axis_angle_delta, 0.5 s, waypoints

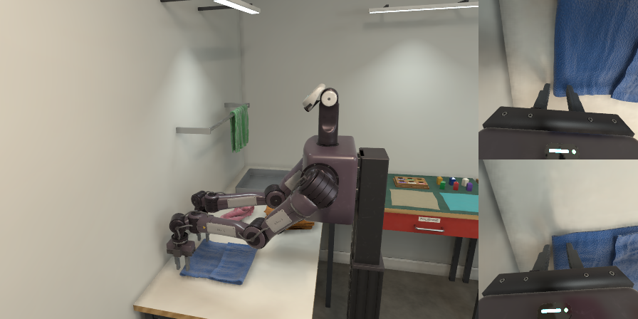R 626 -120 835, -1 0 -100, -100 -1 1, 32. L 630 116 833, -1 0 -100, -100 0 1, 32. Base. Camera 40 1268 1713, 26 -92 -31, -97 -26 -4

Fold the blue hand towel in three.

right position: 0.1 0.1 -1.3; rotation: -0.03 -0.70 -0.71 0.6
left position: 0.2 -0.1 -1.2; rotation: 0.03 -1.00 0.07 0.3
base: 0.0 0.0 0.0
